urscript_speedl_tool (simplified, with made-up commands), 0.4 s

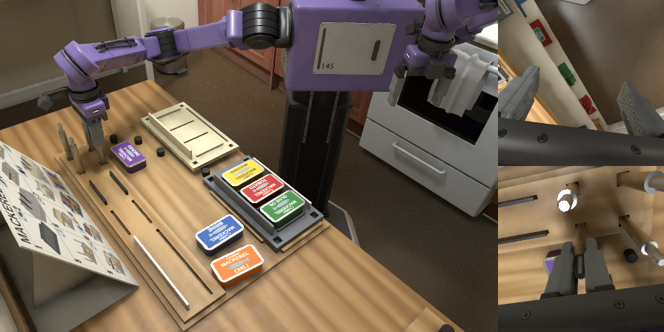R -361 654 818, 0 100 -1, -64 0 76, 15. L 403 499 805, 0 100 0, 100 0 4, 94. Base. Camera 757, 3 67 74, 100 -4 0

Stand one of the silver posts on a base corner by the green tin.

right: speedl(in_tool([-0.073, -0.116, -0.094, 0.00, 0.00, 0.18]), a=5)
right: rq_move(255)
left: speedl(in_tool([0.000, 0.000, 0.000, 0.00, 0.00, 0.00]), a=5)
left: rq_move(0)
set_base([0.000, 0.000, 0.000])
